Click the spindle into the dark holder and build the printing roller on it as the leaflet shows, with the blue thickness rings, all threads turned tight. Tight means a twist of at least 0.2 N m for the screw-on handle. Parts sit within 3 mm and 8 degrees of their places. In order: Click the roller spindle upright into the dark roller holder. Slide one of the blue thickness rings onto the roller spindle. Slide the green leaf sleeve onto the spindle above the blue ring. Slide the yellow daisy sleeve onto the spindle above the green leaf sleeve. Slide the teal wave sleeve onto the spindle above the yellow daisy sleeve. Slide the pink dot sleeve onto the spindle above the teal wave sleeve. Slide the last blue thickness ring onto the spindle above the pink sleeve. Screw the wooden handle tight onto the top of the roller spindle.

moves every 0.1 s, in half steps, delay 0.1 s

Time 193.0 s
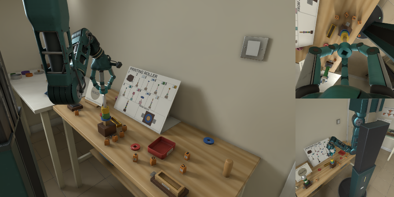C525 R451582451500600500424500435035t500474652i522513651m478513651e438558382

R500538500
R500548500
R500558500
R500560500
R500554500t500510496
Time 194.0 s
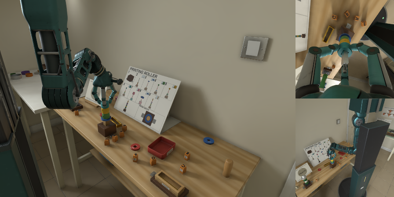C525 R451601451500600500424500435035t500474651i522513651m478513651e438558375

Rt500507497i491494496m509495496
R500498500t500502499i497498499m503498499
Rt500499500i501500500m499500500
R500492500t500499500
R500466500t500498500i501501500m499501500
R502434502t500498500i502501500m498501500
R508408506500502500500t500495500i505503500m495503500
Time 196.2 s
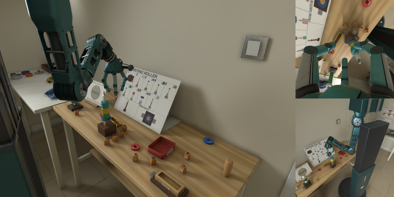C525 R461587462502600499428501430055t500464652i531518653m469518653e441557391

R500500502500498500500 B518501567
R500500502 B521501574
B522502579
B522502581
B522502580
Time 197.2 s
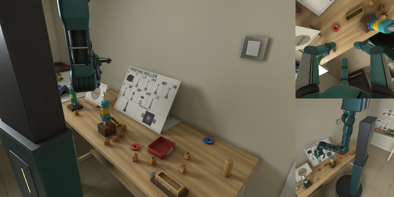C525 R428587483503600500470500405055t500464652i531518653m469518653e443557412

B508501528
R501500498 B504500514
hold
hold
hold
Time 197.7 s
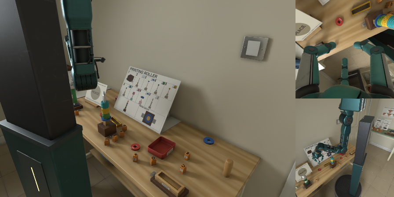C525 R422587485503600500477501403055t500464652i531518653m469518653e443557414

hold
hold
hold
R500504500
R500514500e500514500
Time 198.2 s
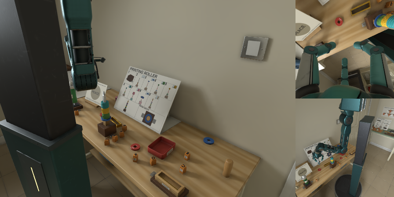C525 R422587485503600500477501403055t500464652i531518653m469518653e443557413

R500528500e500530500
R500542500e500542500
R500552500e503544497
R500552500e501544496
R500546500e501544498
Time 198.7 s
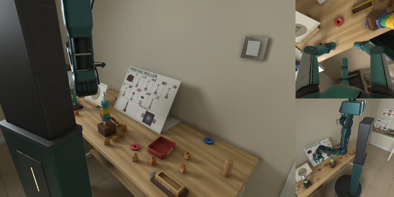C525 R422598484503600500477500403055t500464652i531518653m469518653e443567413

R500542500e500544500
R500542500e500544500
R500544500e500544500
R500544500e500544500
R500546500e500544500
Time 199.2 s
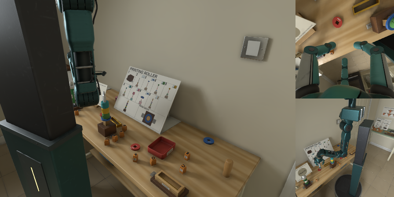C525 R422608484503600500477501403055t500464652i531518653m469518653e443578413

R500542500e500544500
R500542500e500544500
R500542500e500544500
R500542500e500544500
R500538500e499544502
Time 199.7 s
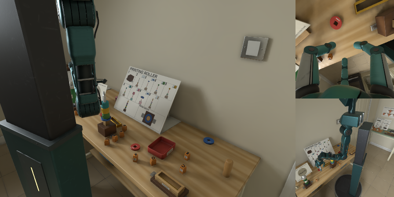C525 R422619484503600500477501403055t500464652i531518653m469518653e443589413

R500526500e498538506
R500512500e499522504
hold
hold
hold
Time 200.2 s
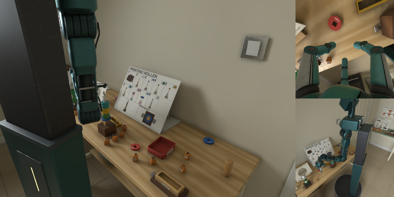C525 R422624484503600500477501403055t500464652i531518653m469518653e443594414

hold
R496488523503502497500
R493472549505502494500
R487452581506504490500
R487442599507506485500
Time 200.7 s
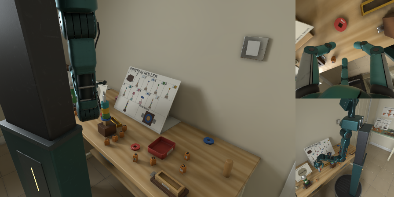C525 R421619493507600503476504403055t500464652i531518653m469518653e439593422

R488432610507506485500
R494428610509506486500
R507426610509508492500
R518430609508508499500
R534440612506508505500
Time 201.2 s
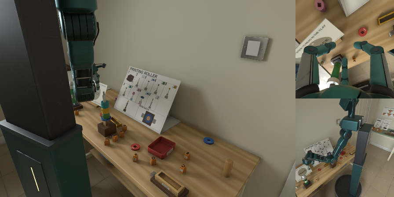C525 R421601522515598508470513405055t500464652i531518653m469518653e429581449

R547454612506508508500
R559478613507506511500
R566504608507502511500
R568540596504500511500
R567570579502498510500
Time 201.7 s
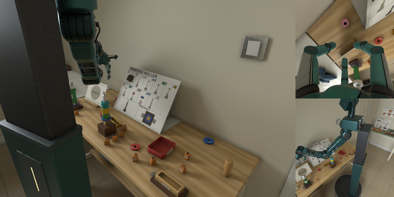C525 R438600551507599510465512407055t500464652i531518653m469518653e436568467

R558600552498496506500
R550616524495494503500
R541616495491494505500
R535606474489496507500
R525580467492498506500
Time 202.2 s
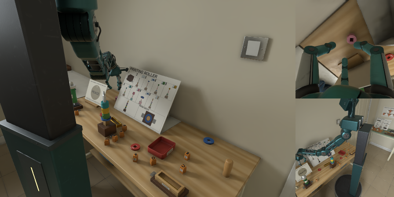C525 R448624554503600503468504405055t500464652i531518653m469518653e444566470

R516552472495500506500
R509524484
R502508494499500502500
hold
hold
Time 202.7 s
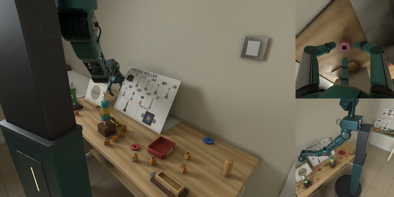C525 R450631550500600500468500405055t500464652i531518653m469518653e446569468

R499516502500504500500
R496532502500506500500
R496538502
R496530502
R500518500
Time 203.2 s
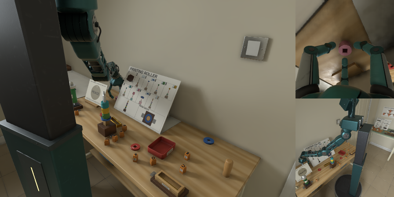C525 R450638551500600500466500406055t500464652i531518653m469518653e445567469

hold
hold
R500500500
hold
Rt500503500i497498500m503498500
Rt500508500i492495500m508495500
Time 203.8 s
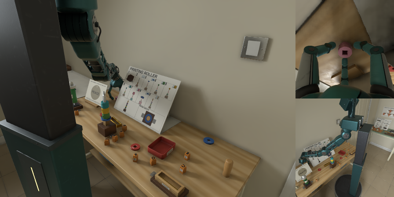C525 R450638551500600500466500406051t500466652i529517653m470517653e445567469

Rt500502499i497499499m503499499
Rt500507498i491495497m509495497
Rt500504500i496498500m504498500
Rt500503501
Rt500500501i499499500m501499500
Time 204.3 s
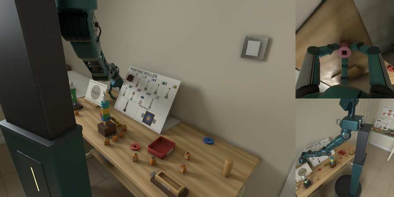C525 R450638551500600500466500406038t500472652i523513652m477514652e445567469

Rt500506497i490494495m510494495
Rt500513494i483490491m517490491
Rt500514494i482490491m518490491
R500498500
R500484500
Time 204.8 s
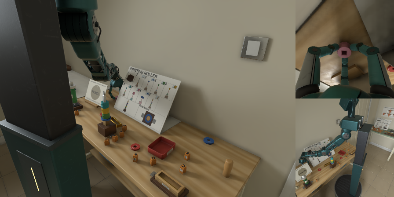C525 R450638551500600500466500406034t500473651i522512651m478512651e445567469

R499468502
R487442515504498495500
R476418529506494492500
R471394531505492494500
R478384520503494497500
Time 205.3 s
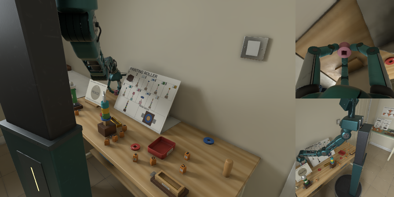C525 R446619556504600504469505405034t500473651i522512651m479512651e443565470

R496376502498498499500
R515376482493504499500
R526378475493506502500
R522390477496506505500
R517410483498504506500
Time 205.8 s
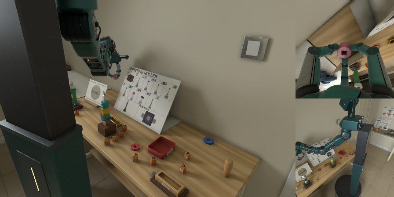C525 R449589552502600502467503406034t500473651i522512651m479512651e444561474

R513434488496504505500
R508464494496502505500
hold
hold
hold
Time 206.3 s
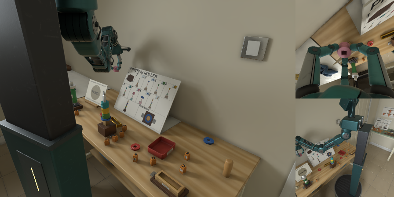C525 R450582550500600500466500406034t500473651i522512651m479512651e445558477

B498500500
B490500501
B479500502
B468500503
B458500504
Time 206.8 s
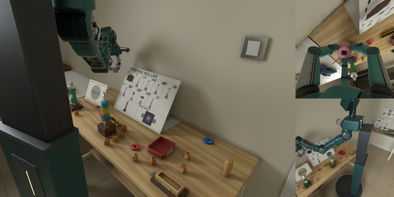C525 R446583545500600500466500406034t500473651i522512651m479512651e442557470

B449500505
B441500506
B435500507
B431499508
B429499508
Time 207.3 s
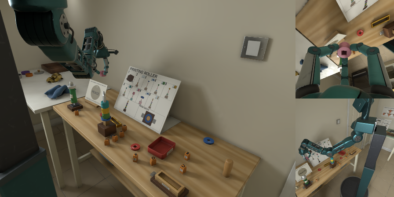C525 R427582514500600500469500405034t500473651i522512651m479512651e426558443

B429500507
B430500505
B433500507
B439500507
B446500506
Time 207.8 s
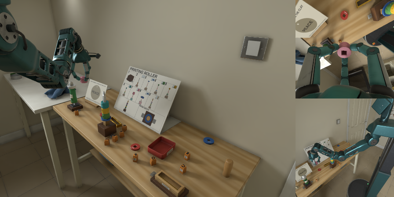C525 R411582486500600500470500404034t500473651i522512651m479512651e410558412

B454500505
B464500504
B475500503
B486500502
hold
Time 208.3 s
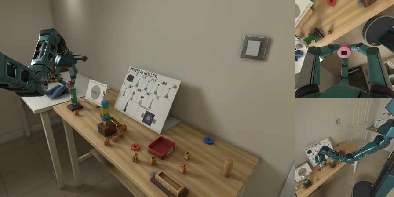C525 R401582470500600501472500404034t500473651i522512651m479512651e402558396

hold
hold
hold
hold
hold
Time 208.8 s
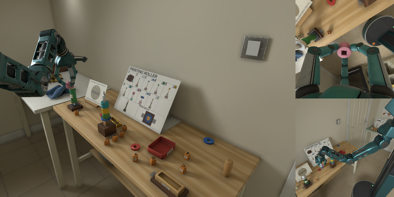C525 R402582471500600500472500404034t500473651i522512651m479512651e402558396

hold
hold
R531492494497516500500
R565484481497536500500
R598474469497556500500i484489492m516490492
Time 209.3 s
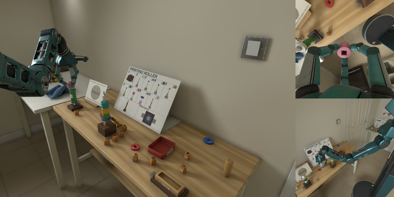C525 R410580468500600499457499410034t500473651i522512651m479512651e404557397

R615470460497566500500i484489492m516490492
R625466453499572499500i484489492m516490492
R623468449500574497500i484489492m516490492
R616474448501572499500i484489492m516490492
R608480448501568499500i484489492m516490492
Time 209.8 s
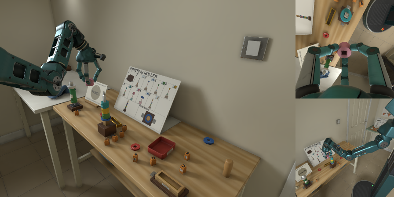C525 R440573456499600500412499452034t500473651i522512651m478512651e416556397

R585496454501556499500i484489492m516490492
R560508463499540499500i484489492m516490492
R531510479499520499500i484489492m516490492
Ri484489492m516490492
Ri484489492m516490492
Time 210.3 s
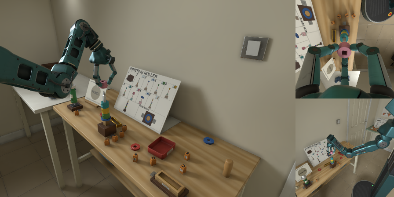C525 R451574450500600501403500475034t500473651i522512651m478512651e423557395

R499498501499500499500i484489492m516490492
Ri484489492m516490492
R500500500i484489492m516490492
R500502500i484489492m516490492
R499512501500498500500i484489492m516490492
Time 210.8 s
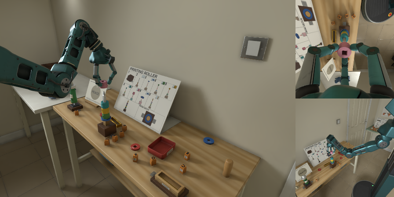C525 R451574450500600500403500475034t500473651i522512651m478512651e423557395

R499522504500496500500i484489492m516490492
R497528506500494500500i484489492m516490492
R499528504i484489492m516490492
R499528501500498500500t500514494i484489492m516490492
R500526500i484489492m516490492
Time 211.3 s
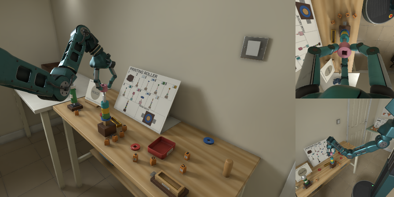C525 R450580451500600500404500472034t500473651i522512651m478512651e422560393

R500524500i484489492m516490492
R500526500i484489491m516490492
R500536500i484489491m516490492
R500544500i484489491m516490492
R500542500i484489492m516490492
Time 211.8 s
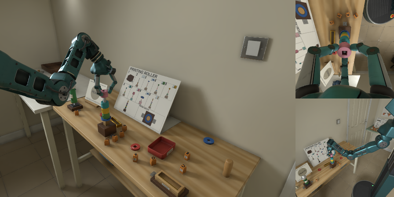C525 R450588451500600500404500472034t500473651i521512651m478512651e421564390

R500534500i484489492m516490492
R500518500i484489492m516490492
Ri484489492m516490492
Ri484489492m516490492
Ri484489492m516490492
Rt500510496i488491494m512492495
Rt500503499i496497499m504497499
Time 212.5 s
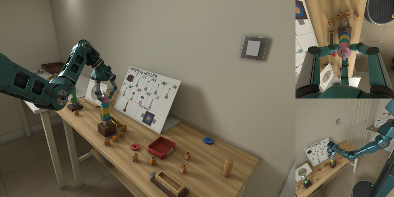C525 R450593451500600500404500472034t500473651i522512651m478512651e421566389

R500498500t500499500i501500500m499500500
Rt500499500
R500496500t500499500i501501500m499501500
R500480500t500498500i502501500m498501500
R500460500t500494500i506503500m494503500
R500454500t500488500i511507500m489506500
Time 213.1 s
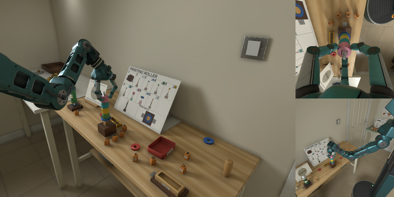C525 R450590451500600500404500472041t500470652i524514652m476514652e421564390

R500462500t500487501i513507501m487507501
R500478500
hold
R500498500t500498500
Ri501501500m498501500
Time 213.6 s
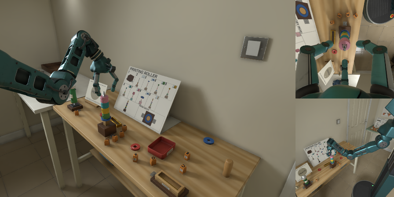C525 R450584451500600500404500472071t500456652i538522653m462522653e422562392

hold
B505500493
B514500479
R504502501 B524499463
B533498449
B541498438
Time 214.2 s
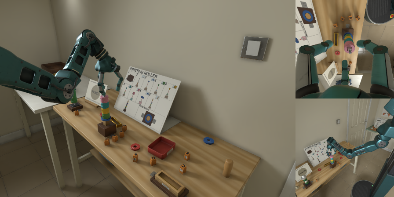C525 R463583452501600500402501479072t500455652i538522653m461522652e433562397

R506502502 B547497430
B550497424
B551496421
R501500498 B550496424
B547497429
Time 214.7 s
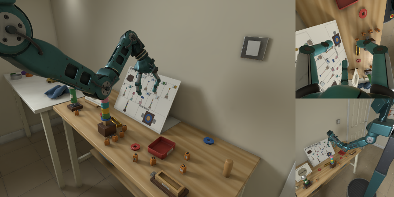C525 R516584452500600500400500507072t500455652i538522653m461522652e468562406

B542497439
B535498448
B526499461
R494496498 B516499478
B507499488
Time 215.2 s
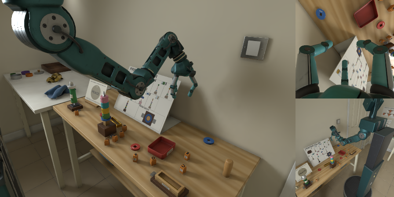C525 R546584445500600500403500523072t500455652i538522653m461522652e492562408

R492496500 B507499486
B514499470
R502502498 B524498451
B529498440
R514506500 B531498439
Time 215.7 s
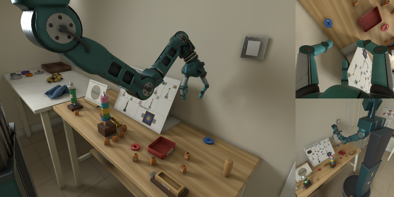C525 R560583436501600500406501534072t500455652i538522653m461522652e506562404

B529498444
B523499455
B514499473
R492496502
R494498504
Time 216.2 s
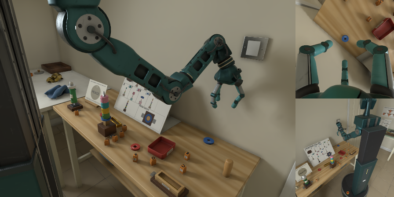C525 R584584420500600500412500548072t500455652i538522653m461522652e522562399

hold
hold
hold
hold
hold
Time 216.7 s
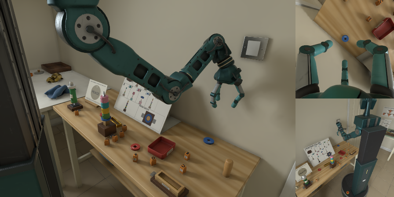C525 R583584421500600500412500548072t500455652i538522653m461522652e521562399

hold
hold
R504528508498494500500
R508562518498488500500
R511598526496482500500
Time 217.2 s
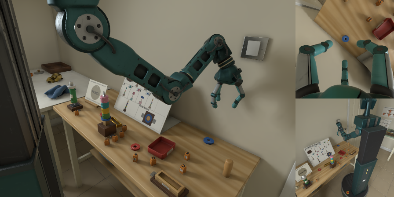C525 R584589422500600499410500545072t500455652i538522653m461522652e520563399

R509616528498478498500
R503626524498476498500
R496630520498474498500
R499620524500474498500
R505606530504476496500
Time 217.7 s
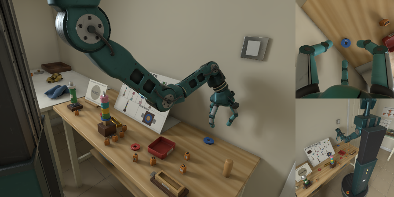C525 R585620428500600496403501525073t500455652i538522653m461522652e514570397

R511578530506482496500
R511552524504488498500
R508524516504494498500
hold
hold
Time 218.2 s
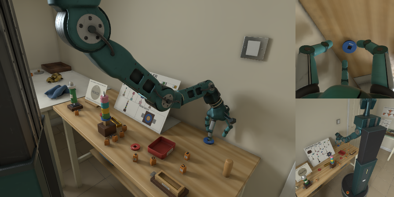C525 R587632433502600499401502516073t500455652i538522653m461522652e515569398

hold
hold
R500524500500502500500
R498546500500504500500
R498548500
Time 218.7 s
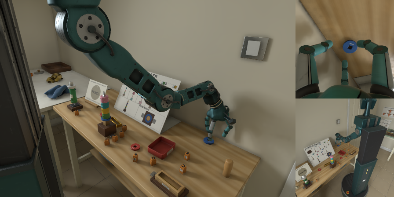C525 R587637433502600500401502517073t500455652i538522653m461522652e515568399

R500532500
R500516500
hold
hold
R500504500t500503500i498499500m502499500
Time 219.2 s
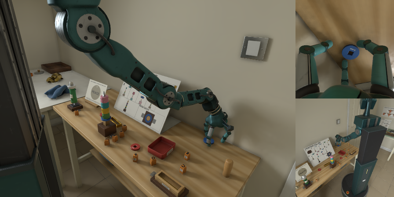C525 R587641433502600500402502517072t500455652i538522652m461522652e516567399

R500506500t500508500i493496500m507496500
Rt500512500i490494500m510494500
Rt500511500i490494500m510494500
Rt500505500i496497500m504497500
Ri498499499m502499499
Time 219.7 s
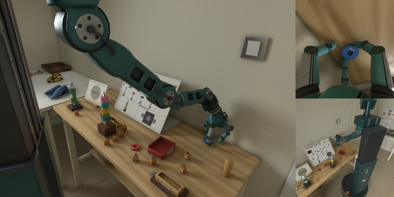C525 R586641433502600500402502517055t500468652i533519653m467519653e516566399

Rt500501499i495497498m505497498
Ri495497499m505497499
hold
R500504498
R500498498
R498488496
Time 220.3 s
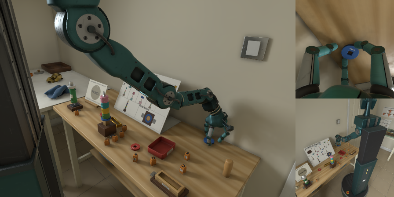C525 R586641433502600500402502517053t500469652i532518652m468519652e516567399

R492478490
R486474484
R484476482
R486480486
R492488492
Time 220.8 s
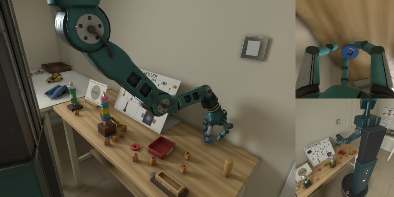C525 R583635430503600500402503517053t500469652i532519653m468518653e511573395

hold
hold
hold
hold
hold
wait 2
